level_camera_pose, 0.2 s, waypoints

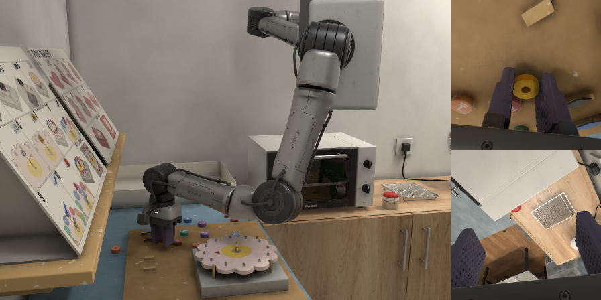R 451 54 1896, 0 100 0, 27 0 96, 94. L -174 499 1149, 0 100 0, -86 0 52, 25. Base. Camera 542, 0 21 98, 100 1 0
R613513724500600500527500596094 L457625537500600500414500552025 B500500500

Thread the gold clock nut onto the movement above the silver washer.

R613514724 L465618531500600500406500534015
